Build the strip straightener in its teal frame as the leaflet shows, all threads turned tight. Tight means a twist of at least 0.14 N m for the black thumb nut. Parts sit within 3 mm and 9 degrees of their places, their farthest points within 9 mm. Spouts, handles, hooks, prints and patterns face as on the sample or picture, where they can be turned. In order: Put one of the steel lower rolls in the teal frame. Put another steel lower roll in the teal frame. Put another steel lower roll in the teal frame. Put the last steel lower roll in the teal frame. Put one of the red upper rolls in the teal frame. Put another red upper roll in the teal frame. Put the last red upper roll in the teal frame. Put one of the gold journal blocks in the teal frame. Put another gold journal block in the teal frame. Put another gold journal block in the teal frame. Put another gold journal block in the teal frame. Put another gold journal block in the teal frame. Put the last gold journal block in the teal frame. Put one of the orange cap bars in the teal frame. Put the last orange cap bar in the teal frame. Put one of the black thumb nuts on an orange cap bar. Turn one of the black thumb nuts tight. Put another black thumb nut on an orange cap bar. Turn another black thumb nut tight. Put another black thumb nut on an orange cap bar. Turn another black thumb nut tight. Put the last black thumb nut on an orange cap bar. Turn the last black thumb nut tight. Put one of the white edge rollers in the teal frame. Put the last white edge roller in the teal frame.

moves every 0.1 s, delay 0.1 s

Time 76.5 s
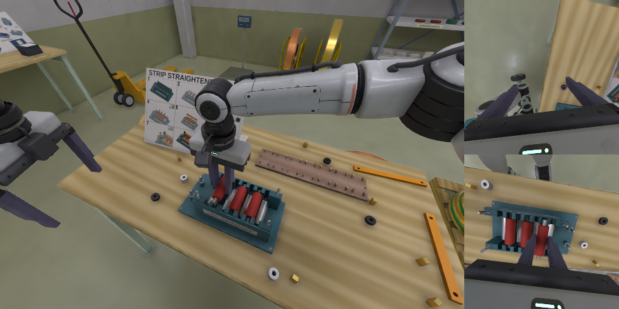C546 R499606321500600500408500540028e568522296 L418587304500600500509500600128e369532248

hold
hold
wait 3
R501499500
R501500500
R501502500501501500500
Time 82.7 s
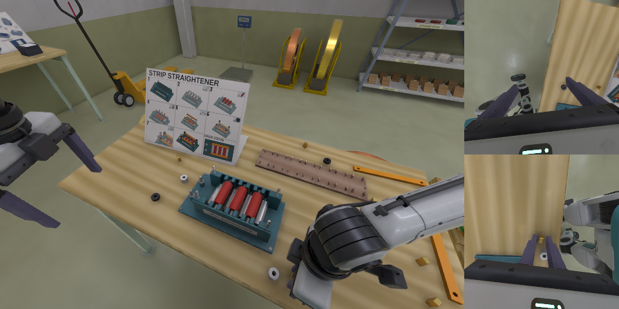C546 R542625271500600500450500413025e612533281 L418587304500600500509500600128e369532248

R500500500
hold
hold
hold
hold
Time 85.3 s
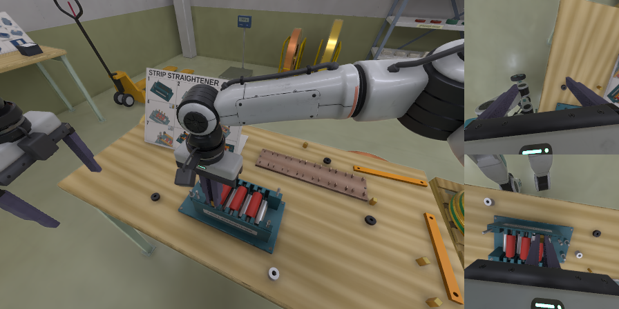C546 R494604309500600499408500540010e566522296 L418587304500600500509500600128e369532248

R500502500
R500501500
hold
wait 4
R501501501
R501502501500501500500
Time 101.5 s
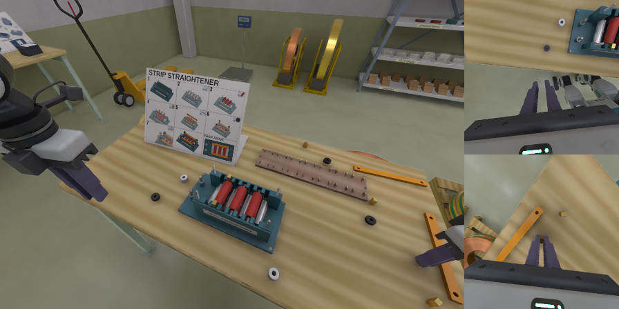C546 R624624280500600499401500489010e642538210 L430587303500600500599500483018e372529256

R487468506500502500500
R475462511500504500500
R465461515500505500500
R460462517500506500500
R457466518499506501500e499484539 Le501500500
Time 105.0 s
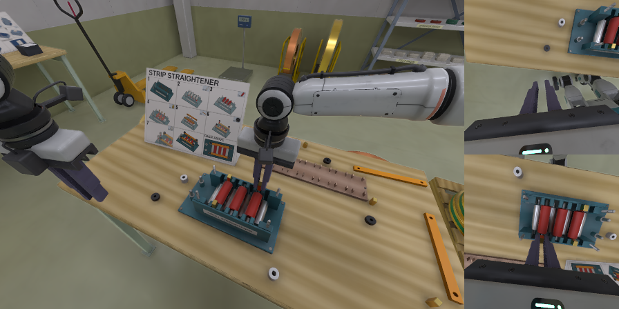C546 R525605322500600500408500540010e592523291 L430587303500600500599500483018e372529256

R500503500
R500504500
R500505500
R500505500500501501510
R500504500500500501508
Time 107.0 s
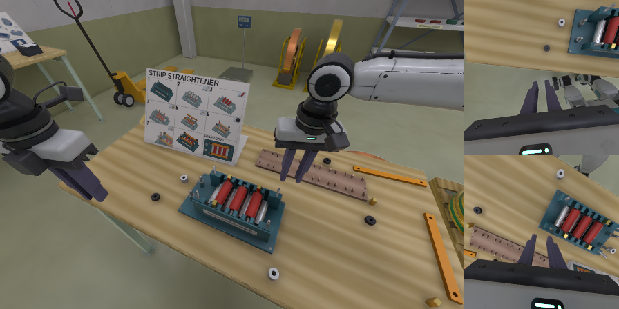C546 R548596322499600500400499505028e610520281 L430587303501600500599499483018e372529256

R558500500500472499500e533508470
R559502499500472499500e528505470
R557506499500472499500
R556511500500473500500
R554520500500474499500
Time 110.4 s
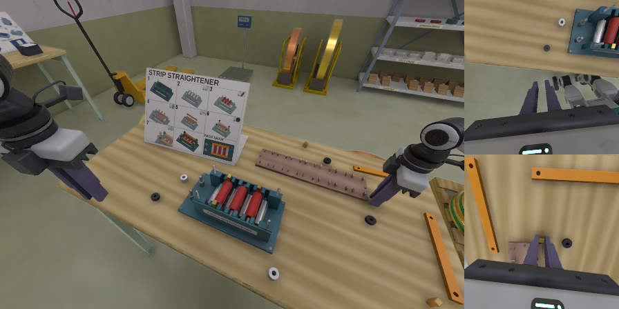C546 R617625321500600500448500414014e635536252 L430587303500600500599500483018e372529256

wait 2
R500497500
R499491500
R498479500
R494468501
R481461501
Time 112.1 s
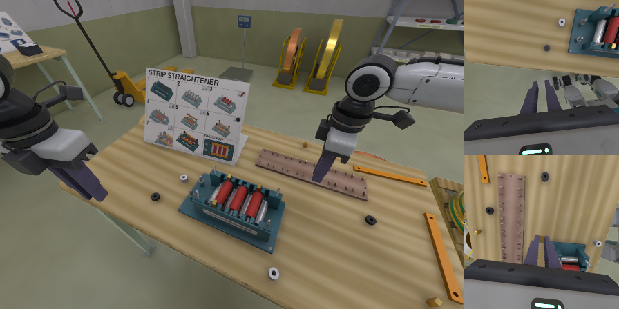C546 R560597325501600500455500411013e618523274 L430587303500600500599500483018e372529256

R439500503500498501500e460498528
R439500503501497501500e456498526
R440500504e454499523
R444501504500498501500e454501519
R452503503500498501500
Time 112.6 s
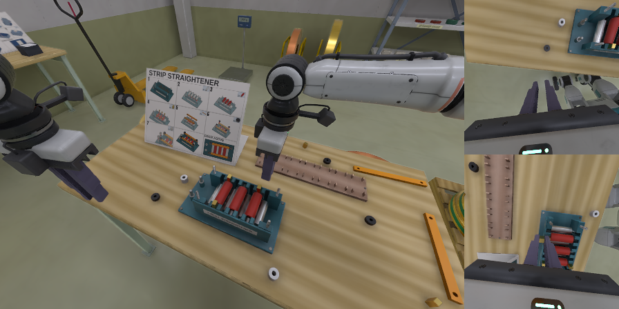C546 R527598327501600500458500409013e594522290 L430587303500600500599500483018e372529256

R468510501
R483516501
R494514501
R499509500
R501504500
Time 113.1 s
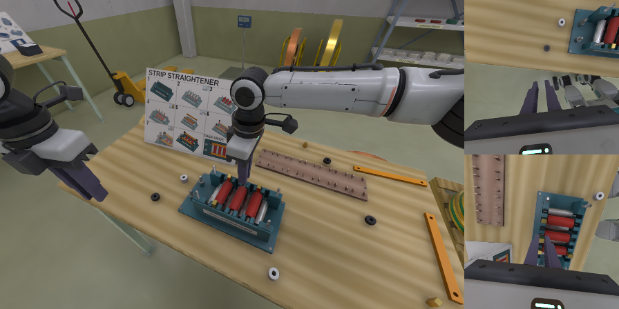C546 R514604327500600500460500409013e581526294 L430587303500600500599500483018e372529256

R501502500500499500500
R500501500
R500501500
hold
hold
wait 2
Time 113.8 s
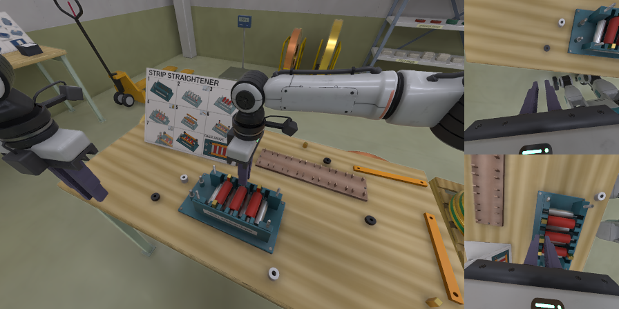C546 R514605327500600500460500408013e581527295 L430587303500600500599500483018e372529256

R501501500500501500500
R501502500
R500503500
R500503500
R500504500
R500504500
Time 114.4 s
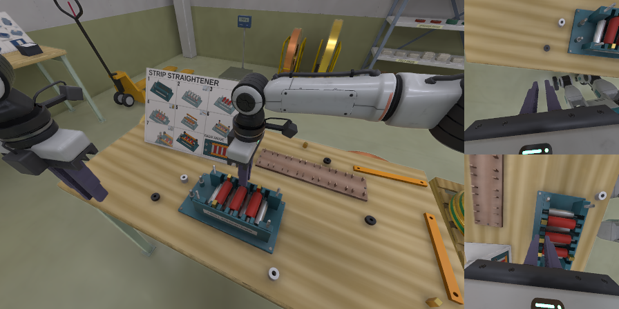C546 R514606327500600500460500409013e581527295 L430587303500600500599500483018e372529256

R500505500
R500505500500500500510
R500504500500500500508
hold
hold
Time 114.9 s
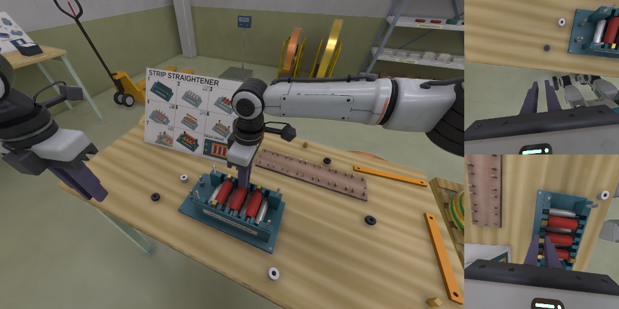C546 R514608327500600500460500409023e581529295 L430587303500600500599500483018e372529256

hold
hold
hold
hold
hold
R500496500
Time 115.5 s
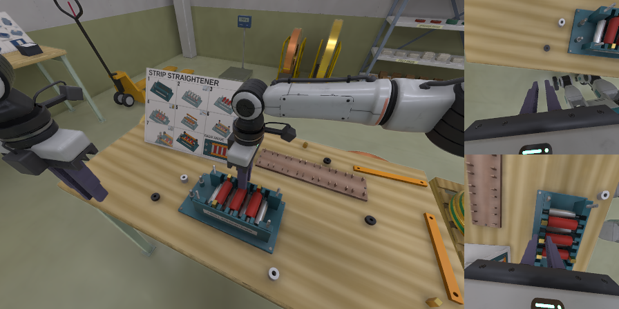C546 R514609327500600500460500409021e581529295 L430587303500600500599500483018e372529256

R501490499500500500503
R504481498
R508475495500498500500e511483495
R520480486500495500500
R534488477500493500500
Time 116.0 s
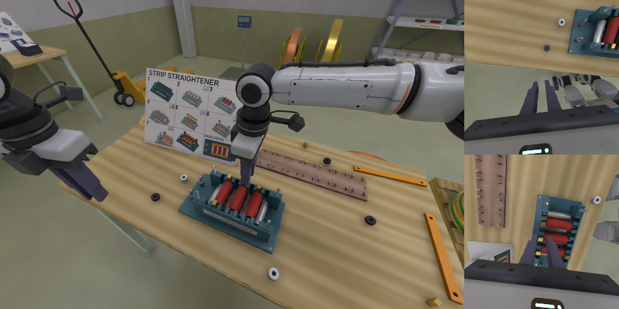C546 R517600325500600500462500408024e584524294 L430587303501600500599499483018e372529256

R544494472500491500500
R548498469500490499500
R550501467499489499500e548497471
R550501466499489500500
R550500466499489500500
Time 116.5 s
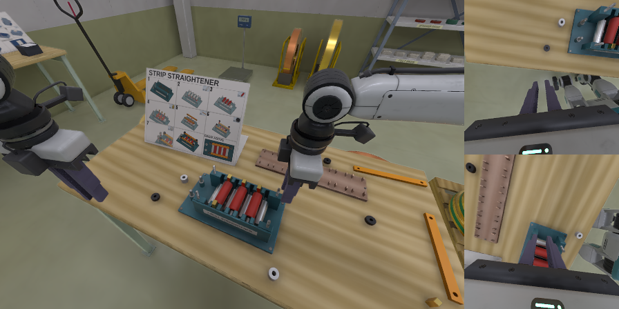C546 R542598309500600501479501402024e609521282 L430587303501600500599499483018e372529256

R551500467499489499500
R551501467499489499500
R551501466499489499500
R550500466499489499500
R550501467499489499500
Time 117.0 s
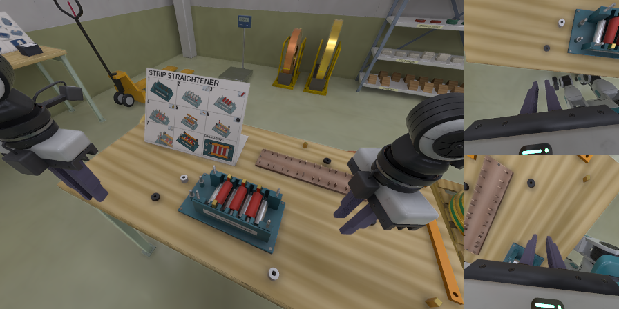C546 R567598292500600501498501400024e633526255 L430587303501600500599499483018e372529256

R551504467499489499500
R550508467499489499500
R548516468499489499500
R546524470499490500500
R545529471500491500500e489518435
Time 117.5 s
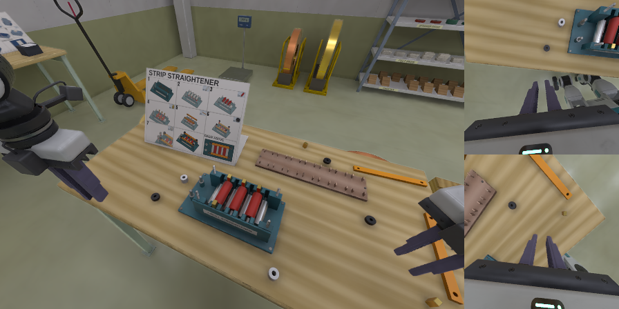C546 R597603273500600500521500402024e643536216 L430587303501600500599499483018e372529256

R542530473500491499500e486516445
R534528477500492499500
R525525483500494499500
R514516491
R505507497
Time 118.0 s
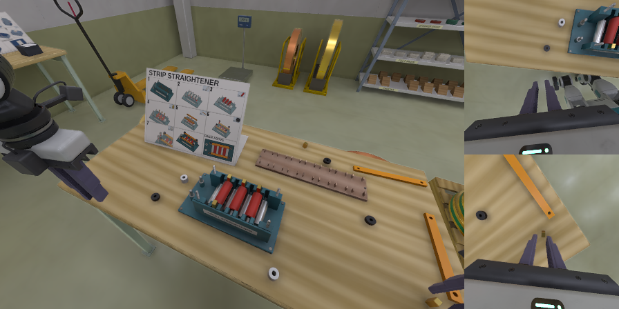C546 R615618260500600500534501406024e636542189 L430587303501600500599499484018e372529256

R501503500
hold
hold
R500500500
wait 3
R500504500500499500500
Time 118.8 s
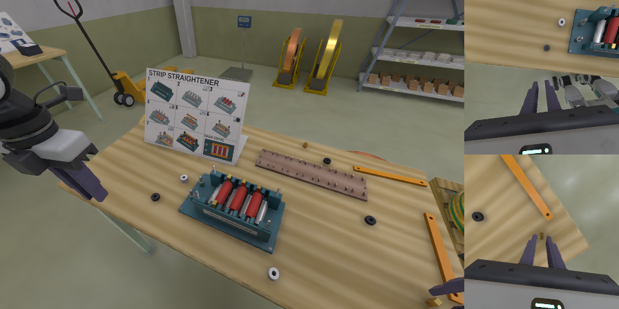C546 R616619260500600500534500406024e636542188 L430587303500600500599500483018e372529256

R500508500500498500500
R499510500500497500500
R499511500500496500500
R500510500
R500506501
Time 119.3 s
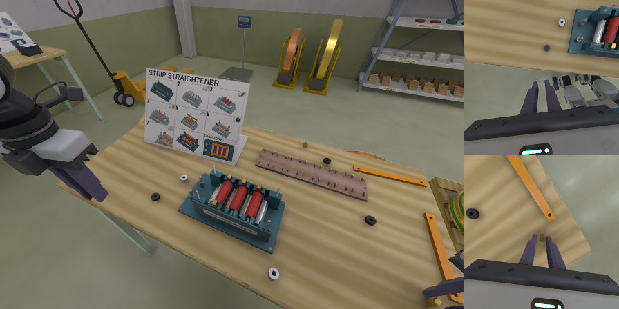C546 R616624260500600500539500408024e637541189 L430587303500600500599500483018e372529256

R500503500
hold
hold
R500500500500500500476
hold
hold
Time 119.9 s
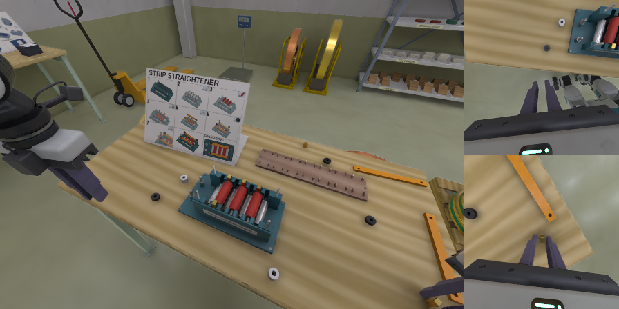C546 R616625260500600500539500408024e637541190 L430587303500600500599500483018e372529256

hold
hold
hold
hold
hold
R500497500
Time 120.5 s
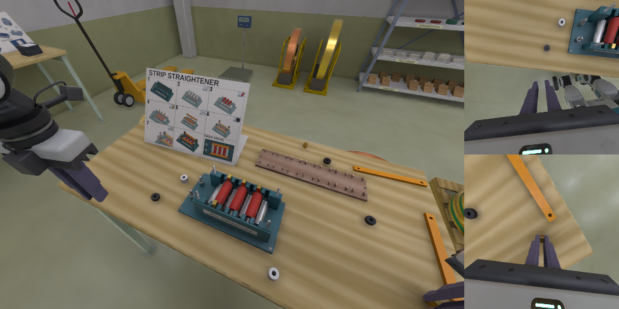C546 R616625260500600500539500408010e637541190 L430587303500600500599500483018e372529256

R499491501
R494479504500498500500
R486468507500497500500e503502507
R475462513500495500500e507502523
R466461518499492500500e513498538
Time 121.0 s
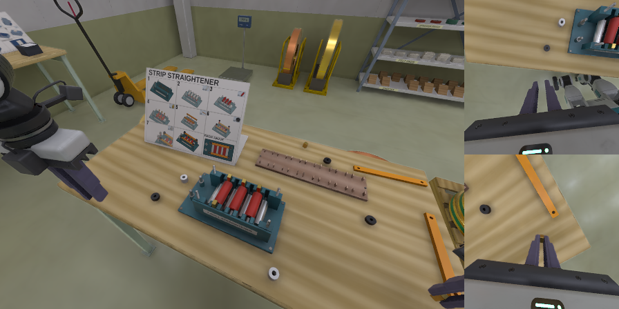C546 R611614262500600501541501409010e637541191 L430587303500600500599500483018e372529256

R461463521499491500500
R458467521500491500500 L500501500
R454472522500490501500
R451480523500489501500
R448489524500489501500
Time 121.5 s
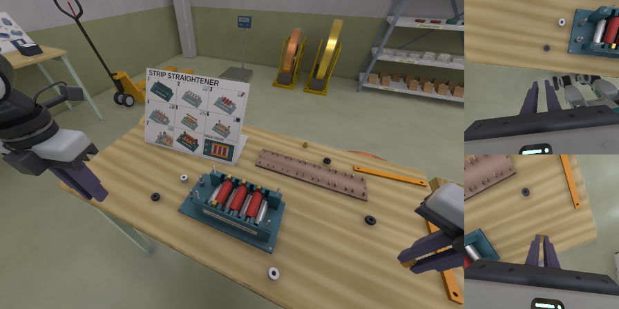C546 R588596274501600500557500418010e643534219 L430587303500600500599500483018e372529256

R447497524500488501500
R446500523500488501500e474479568
R445501522500488501500
R445500521501488501500
R445500521501488501500
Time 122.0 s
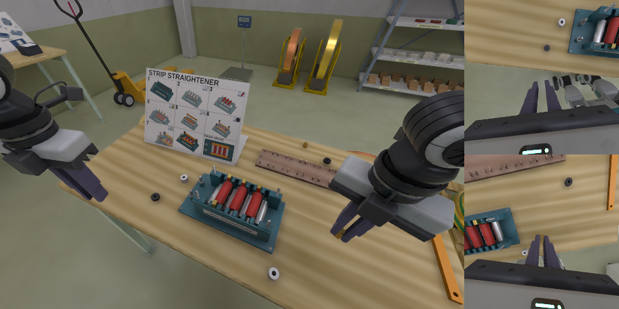C546 R558594286501600500574499433010e631523259 L430587303500600500599500483018e372529256

R445501520500488501500e455493547
R445501519500488501500e452494541
R445501518501488501500e451497535
R447503517501489501500e452501529
R455508514501491501500e460504521
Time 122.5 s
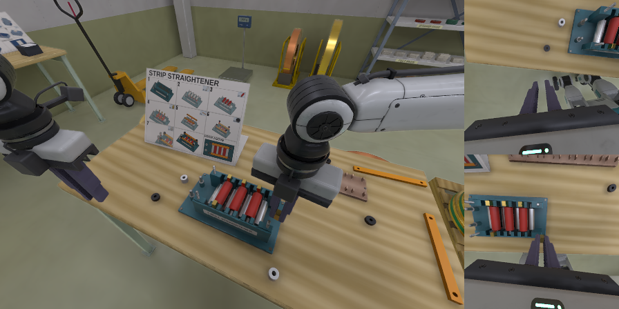C546 R531594295501600500586499450010e604519284 L430587303500600500599500483018e372529256

R466514511501493501500
R481520507501495501500
R493522504
R499516502
R500508501
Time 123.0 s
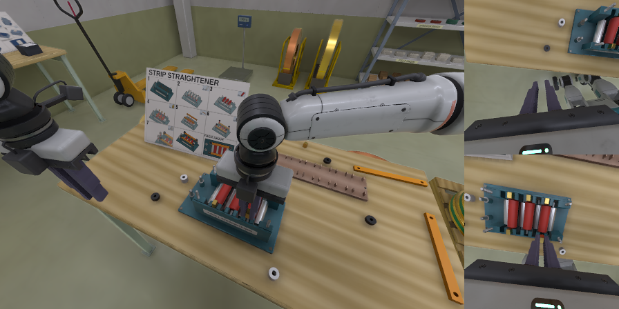C546 R515603300501600500592500460010e589523292 L430587303500600500599500483018e372529256

R500503500
R500502500
hold
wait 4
R501500500
R501501499499500501500
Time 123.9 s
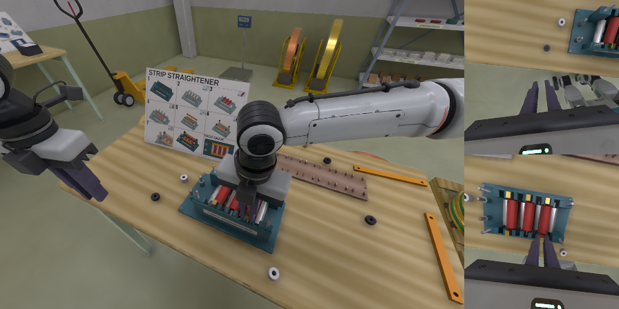C546 R515605300500600501592500460010e589525292 L430587303500600500599500483018e372529256

hold
R500502499
R500503500
R500504500
R500504500
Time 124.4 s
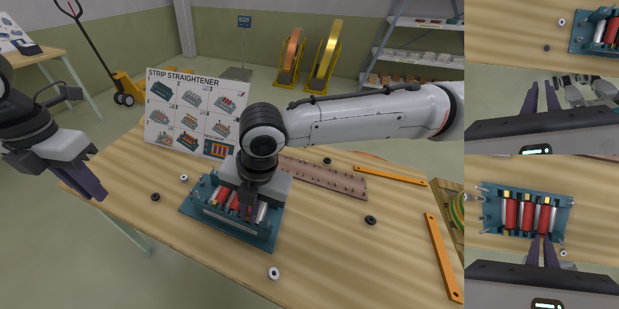C546 R516606300500600500592500460010e589526292 L430587303500600500599500484018e372529256

R500505500
R500506500500501500510
R500504500500501499508
hold
hold
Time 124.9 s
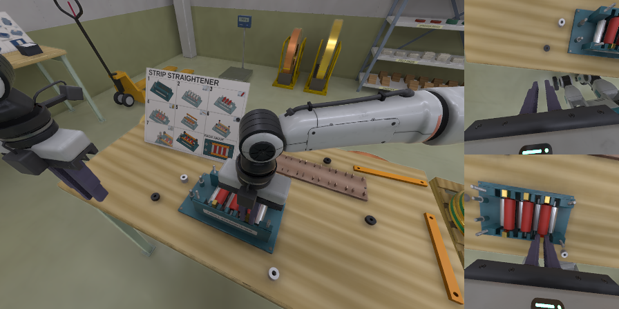C546 R515608300500600500591500459020e589527293 L430587303500600500599500483018e372529256

hold
hold
hold
hold
R500497500
R500491500500500500509
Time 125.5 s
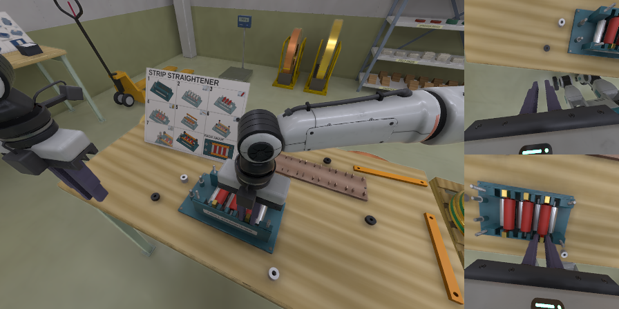C546 R515608300500600500591500459018e589527293 L430587303500600500599500483018e372529256

R502482503
R506476508501499500500e505485496
R515479519503499499500e510486494
R524486531504499498500e517490492
R532493540505498498500
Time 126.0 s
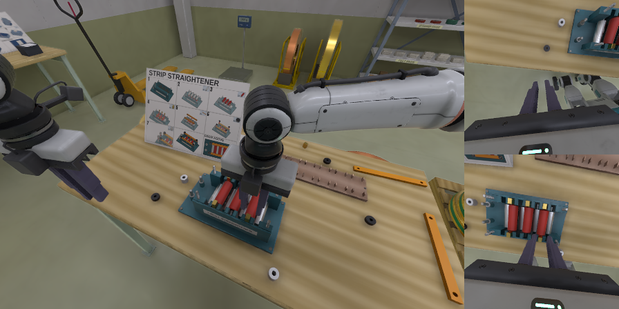C546 R519599304501600502592500460027e592522291 L430587303501600500599499483018e372529256

R536498545507498497500
R537500547507498497500
R537500548507498497500
R538500548507497497500e511500494
R537500548508497497500
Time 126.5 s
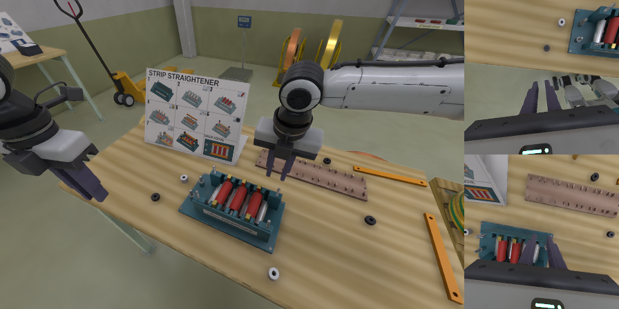C546 R538597329505599513593500464027e601522286 L430587303500600500599500483018e372529256

R537499548508498497500
R537500547508498497500
R536503547508498497500
R536508547507498498500e502508500
R535515545507498498500e499509502
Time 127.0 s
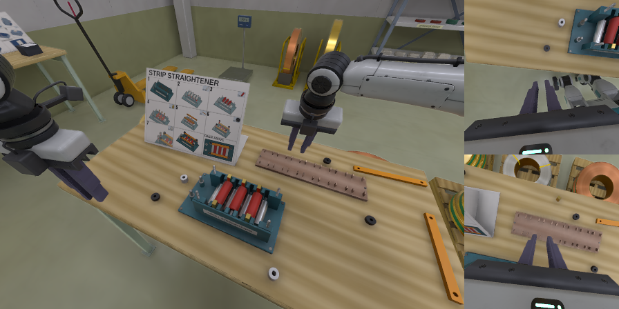C546 R559598355509596527595500468027e605525285 L430587303500600500599500484018e372529256

R533522543507498498500
R531527542507498498500
R529529540507498498500
R523528532506498498500
R516524523505499499500
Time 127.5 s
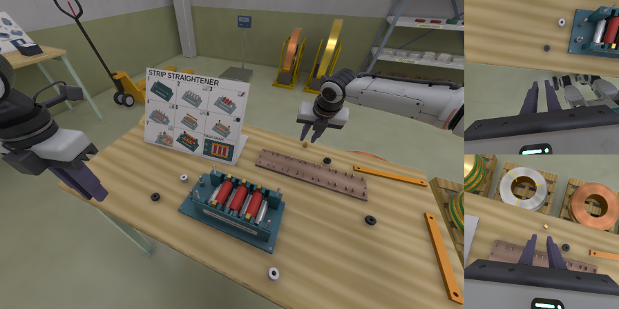C546 R577610379512592538596499472027e603534287 L430587303500600500599500483018e372529256

R507515513
R501507504
R499503501
hold
hold
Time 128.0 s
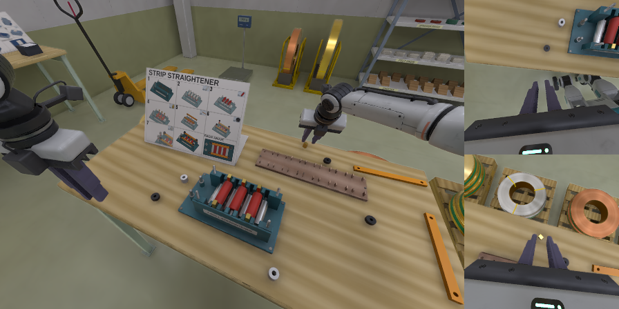C546 R582617385512590542596500473027e600539289 L430587303500600500599500483018e372529256

hold
hold
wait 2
R502500497499502500500
R506500492498506501497
R514501482495515502500
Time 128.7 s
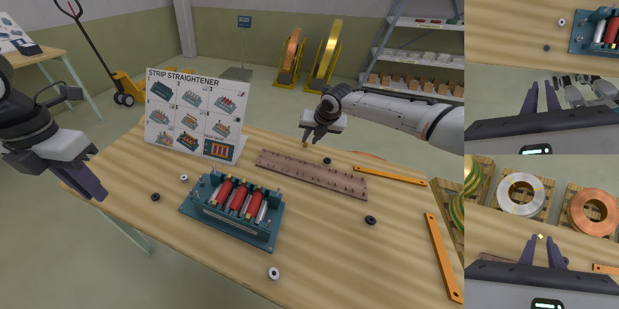C546 R583617384513590541595500470027e600539288 L430587303500600500599500483018e372529256

R521501473492523504500e506493497
R523500470490529506500e503495499
R522500470489532508500e501499500
R518501473490533509500e499500501
R515500478491534510500
